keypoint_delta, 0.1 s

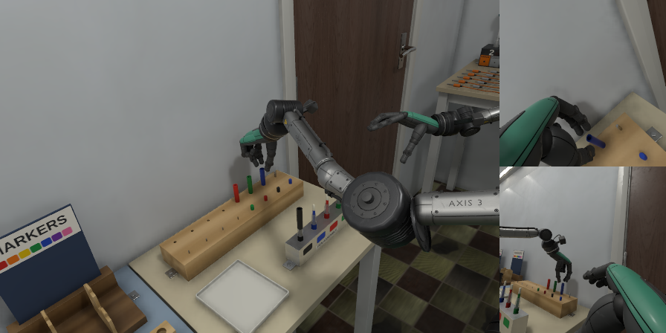R 328 470 856, -78 53 -34, -62 -70 36, 96, tips 15 -12 123, 21 106 124, 4 106 125, -13 107 122, -28 104 102. L -11 490 837, -4 100 5, 59 7 -80, 21, tips 15 -29 125, 24 -65 126, 7 -65 126, -10 -40 66, -22 -39 59. Base. Camera 610, -5 51 86, 100 10 0

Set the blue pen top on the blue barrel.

R500500499t500500500i500500500r500500500 L498518502503502498497500505t500501500i500500500r500500500l501500499 B500500500
